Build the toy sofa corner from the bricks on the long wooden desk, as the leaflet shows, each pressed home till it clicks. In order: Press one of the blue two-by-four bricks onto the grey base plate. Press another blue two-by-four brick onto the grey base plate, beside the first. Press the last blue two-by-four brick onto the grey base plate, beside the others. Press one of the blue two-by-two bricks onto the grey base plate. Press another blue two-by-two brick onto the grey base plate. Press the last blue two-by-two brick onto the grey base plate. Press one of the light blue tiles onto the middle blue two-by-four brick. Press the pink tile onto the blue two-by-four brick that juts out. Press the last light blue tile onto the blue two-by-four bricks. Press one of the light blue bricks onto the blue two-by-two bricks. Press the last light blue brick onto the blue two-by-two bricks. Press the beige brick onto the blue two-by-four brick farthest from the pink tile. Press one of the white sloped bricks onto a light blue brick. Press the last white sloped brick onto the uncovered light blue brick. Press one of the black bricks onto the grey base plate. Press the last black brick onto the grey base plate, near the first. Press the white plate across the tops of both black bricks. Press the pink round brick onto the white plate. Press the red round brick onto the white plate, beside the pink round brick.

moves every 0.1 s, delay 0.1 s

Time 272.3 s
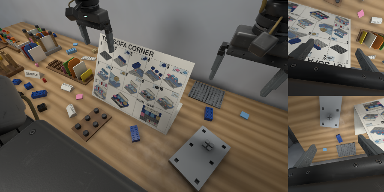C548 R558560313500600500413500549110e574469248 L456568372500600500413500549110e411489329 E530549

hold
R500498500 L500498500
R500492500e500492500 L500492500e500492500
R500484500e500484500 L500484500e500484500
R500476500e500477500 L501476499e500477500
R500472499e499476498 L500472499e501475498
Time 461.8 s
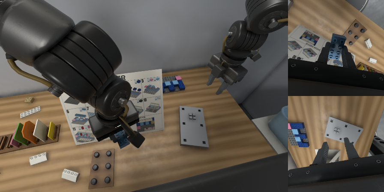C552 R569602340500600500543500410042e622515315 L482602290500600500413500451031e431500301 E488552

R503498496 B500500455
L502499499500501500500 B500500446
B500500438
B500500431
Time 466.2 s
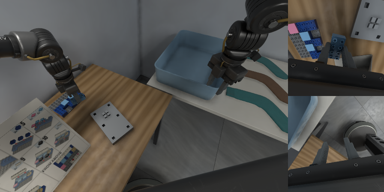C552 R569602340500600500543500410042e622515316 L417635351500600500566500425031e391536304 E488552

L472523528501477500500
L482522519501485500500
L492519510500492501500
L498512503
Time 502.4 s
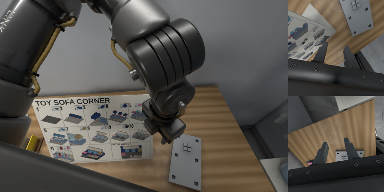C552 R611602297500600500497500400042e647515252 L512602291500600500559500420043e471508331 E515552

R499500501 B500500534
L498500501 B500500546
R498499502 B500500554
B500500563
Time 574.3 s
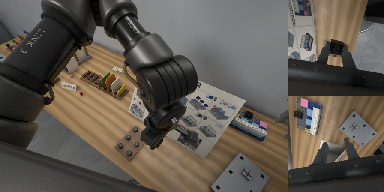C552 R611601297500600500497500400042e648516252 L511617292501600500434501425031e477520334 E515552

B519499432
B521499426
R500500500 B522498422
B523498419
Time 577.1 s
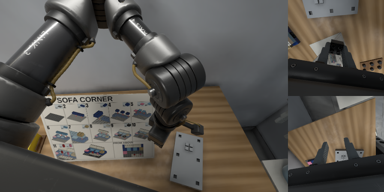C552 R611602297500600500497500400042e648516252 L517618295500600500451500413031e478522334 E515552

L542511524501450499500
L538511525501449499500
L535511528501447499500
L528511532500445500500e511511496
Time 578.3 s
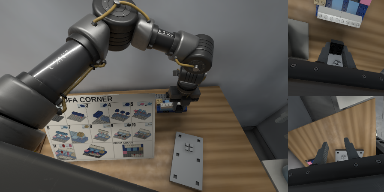C552 R611602297500600500497500400042e648516252 L537630336500600499599500514031e481538336 E515552

L479507545500449500500
L479508545500449500500
L479511544500450500500
L480515542501452500500
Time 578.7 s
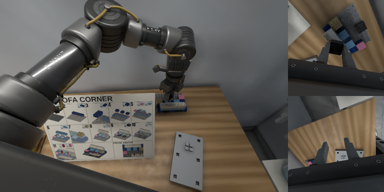C552 R611602297500600500497500400042e648516252 L529633354500600499566501575031e474542339 E515552

L480521541501453500500
L484527533501462500500
L488532525501471500500
L494530514501484500500
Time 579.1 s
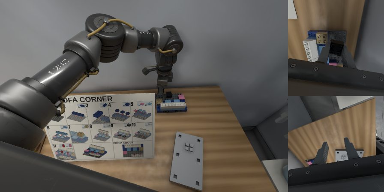C552 R611602297500600500497500400042e648516252 L521641370500600500510500600031e472552340 E515552

L498524506500493500500
L500513501
L500505500
L500500500
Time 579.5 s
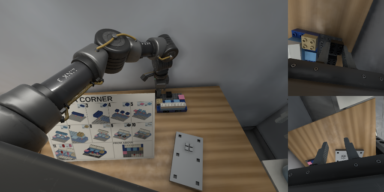C552 R611602297500600500497500400042e647516252 L519651373500600500494500600031e475560338 E515552

hold
hold
L500503500
L500507499
L500508499
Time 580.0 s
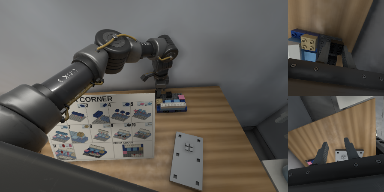C552 R611602297500600500497500400042e648516252 L519652374500600500494500600031e475560338 E515552

L500505500
L500503500
L500503500
L500504500
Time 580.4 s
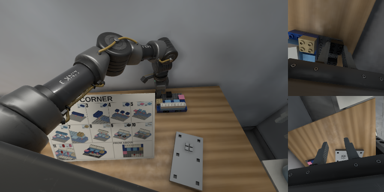C552 R611602297500600500497500400042e648516252 L519654373500600500494500600031e475562338 E515552

L500505500
L500506500
L500507500
L499507500
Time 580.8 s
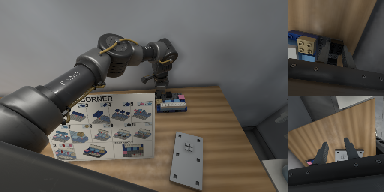C552 R611602297500600500497500400042e648516252 L520655374500600500494500600031e476563338 E515552

hold
hold
L500502500
L500500500500500500512
hold
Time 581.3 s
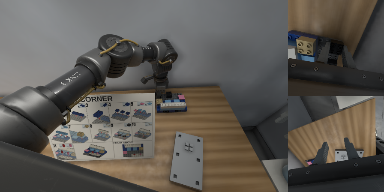C552 R611602297500600500497500400042e648516252 L520656374500600500494500600031e476563338 E515552

hold
hold
L499497499
L499488500
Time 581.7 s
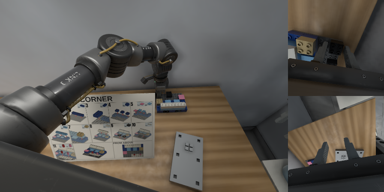C552 R611602297500600500497500400042e647516252 L520656373500600500494500600043e476563338 E515552

L501476499500501500500
L507462493500504500500e495470505
L513452485500508500500e497459503
L519449479500512500500e503454500
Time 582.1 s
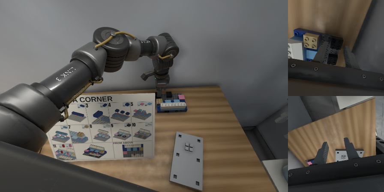C552 R611602297500600500497500400042e648516251 L521647372500600500496500600043e474556339 E515552

L523451474500514500500e510453494
L526454471500515501500e515458490
L527455470500516501500e515463488
L527457469499517500500e517462485
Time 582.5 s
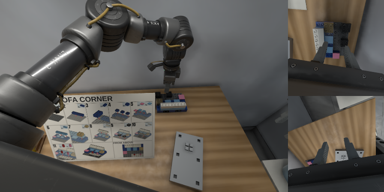C552 R611601297500600500497500400042e648516252 L529627363500600501515499599043e477538338 E515552

L527458469499517500500e518463482
L525460471500516500500e518466481
L524463473500514500500
L518472480500511500500
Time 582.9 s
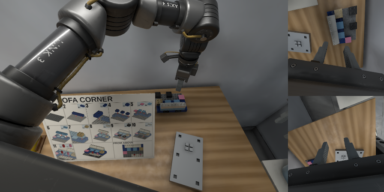C552 R611602297500600500497500400042e648516252 L540610351500600501537499593043e484524331 E515552

L512481486499507500500
L506490493499504500500
L502496498
hold
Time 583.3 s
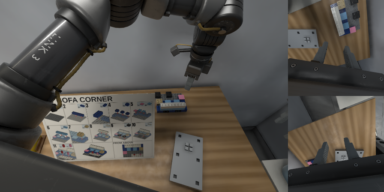C552 R611602297500600500497500400042e647516252 L546602345500600500547500588043e488518326 E515552

hold
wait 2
B500500501
B500500509
B500500525
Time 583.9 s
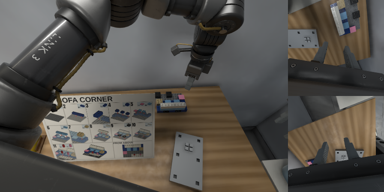C552 R611602297500600500497500400042e648516252 L546602345500600500548500588043e488518326 E515552

R499500501 B500500544
R497499502 L497500502 B500500558
R497499503 L496500502 B500500567
B500500568
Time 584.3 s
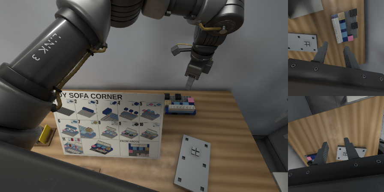C552 R611602298500600500497500400042e647516252 L545602345500600500548500588043e487518327 E515552

B500500565
R500500498 B500500555
B500500541
L501500499 B500500523
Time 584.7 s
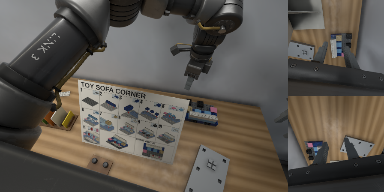C552 R611602298500600500497500400042e648516252 L545602345500600500548500588043e488518326 E515552

R501500499
R502500498 L502500498
hold
hold
